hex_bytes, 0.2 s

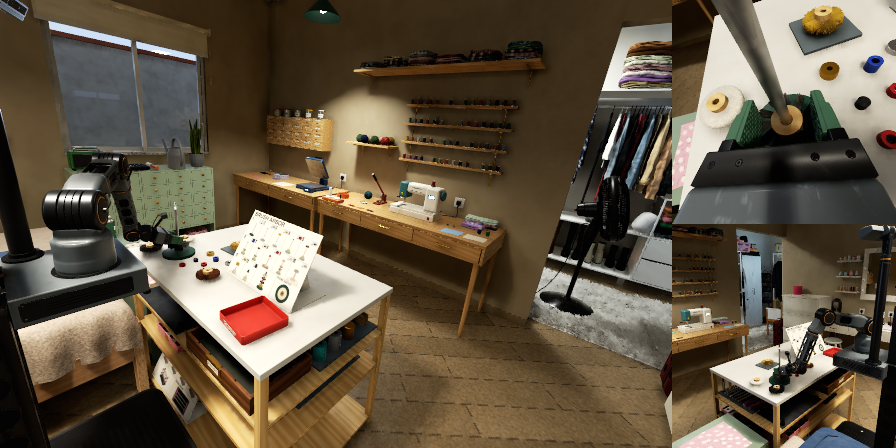R -712 565 1346, 69 36 63, 68 1 -74, 60. Base. Camera 1428, 3 31 95, 100 -8 0

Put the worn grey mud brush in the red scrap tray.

7F78048178008008005C6800800800
